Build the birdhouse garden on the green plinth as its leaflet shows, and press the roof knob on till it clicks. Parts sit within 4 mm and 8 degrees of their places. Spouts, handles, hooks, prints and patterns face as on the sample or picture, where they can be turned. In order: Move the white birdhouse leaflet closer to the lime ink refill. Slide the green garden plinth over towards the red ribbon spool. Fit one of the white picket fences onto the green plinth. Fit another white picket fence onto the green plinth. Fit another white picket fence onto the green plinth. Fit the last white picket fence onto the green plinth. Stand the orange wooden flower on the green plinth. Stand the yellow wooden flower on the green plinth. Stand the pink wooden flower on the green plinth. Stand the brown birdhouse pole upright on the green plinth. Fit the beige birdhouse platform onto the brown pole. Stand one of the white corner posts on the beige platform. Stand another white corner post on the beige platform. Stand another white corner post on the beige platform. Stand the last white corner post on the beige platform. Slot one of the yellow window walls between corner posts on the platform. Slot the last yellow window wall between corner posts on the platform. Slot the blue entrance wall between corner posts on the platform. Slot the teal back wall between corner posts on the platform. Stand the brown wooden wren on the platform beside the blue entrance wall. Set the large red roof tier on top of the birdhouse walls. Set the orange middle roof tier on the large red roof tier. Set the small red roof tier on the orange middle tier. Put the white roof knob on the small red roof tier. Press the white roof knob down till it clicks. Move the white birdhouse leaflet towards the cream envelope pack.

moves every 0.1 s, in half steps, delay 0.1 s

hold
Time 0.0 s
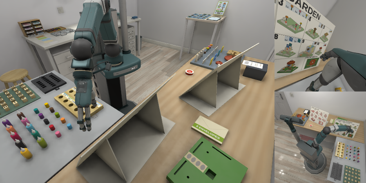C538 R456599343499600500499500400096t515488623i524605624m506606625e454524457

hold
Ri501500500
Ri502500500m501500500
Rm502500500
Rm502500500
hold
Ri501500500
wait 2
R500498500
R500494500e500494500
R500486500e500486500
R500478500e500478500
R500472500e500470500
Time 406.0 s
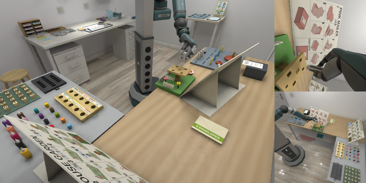C538 R572592449457564436578491438004t516533624i516559626m506544568e561495559

R497498500
hold
hold
hold
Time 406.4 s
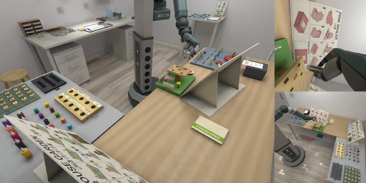C538 R573592449458564436579491439004t516533624i516559626m506544568e561495559

R495514494501498504500
R491528490501498507500
R491530490500498506500
R495524494
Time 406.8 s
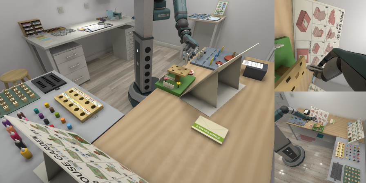C538 R572596447456563436580493440004t516533624i516559626m506544568e561499557

R497514497500498503500
R499508501t499504499
R500502500
R500500500
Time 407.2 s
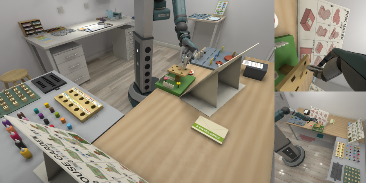C538 R571599447456562435580495440004t515533624i516559626m506544568e561501557

hold
R500500500
hold
hold
R506492503499502496500
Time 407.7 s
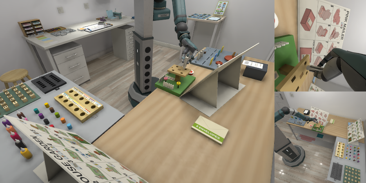C538 R571599447456562435580495440004t515533624i516559626m506544568e561501557

R511486503499502493500
R511494503499502493500
R507508505500502494500
R504512502
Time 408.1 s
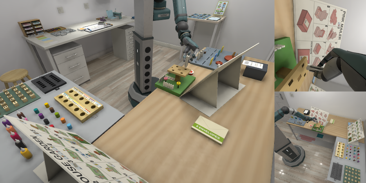C538 R573598447458564436579491439004t515533624i516559626m506544568e562500557

R503506500
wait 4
R500500500
hold
hold
R499506501497500500500
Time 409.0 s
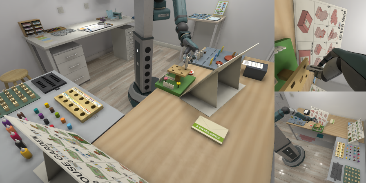C538 R574599447458564436579490439004t515533624i516559626m506544568e562501557

R500512503496498501500
R500512503
R500510500
R500508500
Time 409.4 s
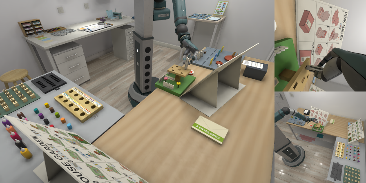C538 R574601448458562434579490440004t515533624i516559626m506544568e562502556

R500508500
R500510500500500500500t502504499
R500512500t503505499
R500512500t503506498i501494498m500500499
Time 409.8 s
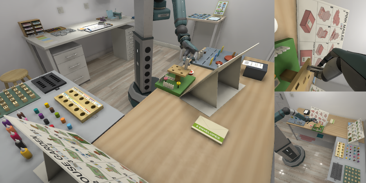C538 R574602448458562434579490440004t514533624i516559626m506544568e562504556

R500512500t503507498i501493498m500500498
Ri501492498
Rt502508498i501491497m500500497
hold
Rt503507498m500501498
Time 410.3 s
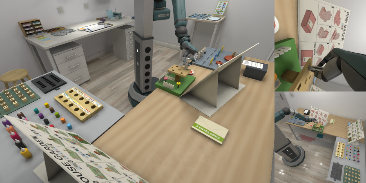C538 R574603448458562434579490440003t514534624i516559626m506544565e562504555

Rm500501498
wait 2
R499500501
R499494501
R500490500
